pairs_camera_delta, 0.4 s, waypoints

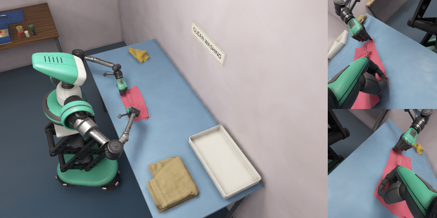R -254 68 1886, -3 62 78, -36 -74 57, 0, tips 15 42 122, 18 50 123, 7 43 65, -9 41 58, -21 40 52. L -348 -122 2039, -1 64 77, -37 -72 59, 0, tips 16 -41 122, 17 -54 123, 6 -45 63, -10 -42 56, -22 -42 51. Base. Camera 2320, 2 -63 -77

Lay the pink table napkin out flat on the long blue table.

R: position x=+0 y=+1 z=+2 rotation rx=-0.1 ry=+0.5 rz=+0.1 grip=+1 thumb thumb_x=+4 thumb_y=+27 thumb_z=-14 index index_x=+4 index_y=-25 index_z=-14 middle middle_x=+0 middle_y=+1 middle_z=-2 ring ring_x=-1 ring_y=+3 ring_z=-2 little little_x=+0 little_y=+1 little_z=-1 | L: position x=+0 y=+3 z=+2 rotation rx=-0.4 ry=-0.1 rz=-0.6 thumb thumb_x=+4 thumb_y=-29 thumb_z=-14 index index_x=+5 index_y=+25 index_z=-14 middle middle_x=+0 middle_y=+0 middle_z=+1 ring ring_x=+0 ring_y=-1 ring_z=+0 little little_x=+0 little_y=+1 little_z=+1 | base forward=+0 left=+0 turn_left=+0.0
